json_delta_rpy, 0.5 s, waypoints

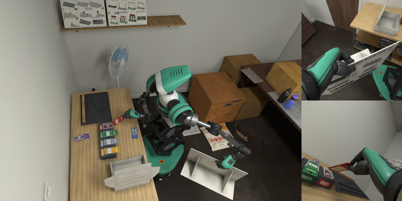R 423 -98 161, 75 -45 -48, 45 -19 87, 0, tips 15 43 125, 17 52 126, 6 44 69, -10 41 61, -21 41 55. L -18 622 229, 4 -55 -83, -83 -48 28, 0, tips 15 -39 124, 22 -52 126, 4 -52 125, -12 -50 122, -26 -47 108. Base. Camera 827 980 1553, -37 -60 -71, -88 46 7

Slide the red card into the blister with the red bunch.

{"right": {"position": {"x": 1.7, "y": 2.0, "z": -0.7}, "rotation": {"roll": -0.1, "pitch": 0.1, "yaw": 0.0}, "thumb": {"thumb_x": 0.1, "thumb_y": 4.4, "thumb_z": -2.0}, "index": {"index_x": 0.6, "index_y": -4.3, "index_z": -1.4}, "middle": {"middle_x": 0.0, "middle_y": 0.0, "middle_z": 0.4}, "ring": {"ring_x": -0.1, "ring_y": -0.3, "ring_z": 0.0}, "little": {"little_x": 0.3, "little_y": 0.0, "little_z": 0.0}}, "left": {"position": {"x": 1.8, "y": 2.2, "z": -0.6}, "rotation": {"roll": -0.2, "pitch": 0.2, "yaw": -0.1}, "thumb": {"thumb_x": 1.8, "thumb_y": -26.7, "thumb_z": -12.2}, "index": {"index_x": -2.7, "index_y": 19.6, "index_z": -9.8}, "middle": {"middle_x": 0.3, "middle_y": 2.2, "middle_z": -1.1}, "ring": {"ring_x": 0.4, "ring_y": 1.0, "ring_z": -0.3}, "little": {"little_x": 1.0, "little_y": 1.4, "little_z": -0.6}}, "base": {"forward": -4.8, "left": -8.3, "turn_left": 0.0}}
